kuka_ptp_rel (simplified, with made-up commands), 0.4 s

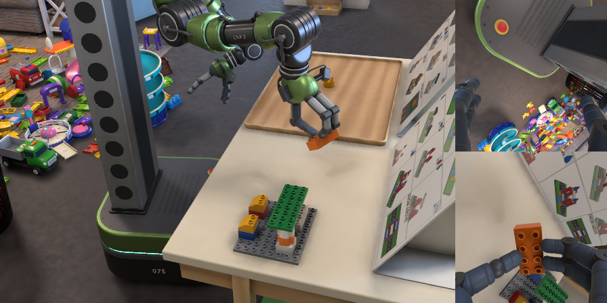R joints 37 20 86 5 -112 8, 537 -556 868, 44 -34 -83, 58 -61 55, 21, tips 0 -19 128, 12 20 131, -12 20 130. L joints 11 0 40 12 -108 18, 142 211 557, -50 -10 -86, -74 -47 48, 126, tips 0 75 145, 12 -74 147, -12 -74 147. Torso joints 635. Base. Camera 505 -1519 1478, -14 82 -56, 99 13 -6

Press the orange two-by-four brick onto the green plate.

R: PTP_REL {A1 7.63, A2 4.87, A3 -7.95, A4 17.90, A5 6.01, A6 29.83}
R: GRIP(6.2)
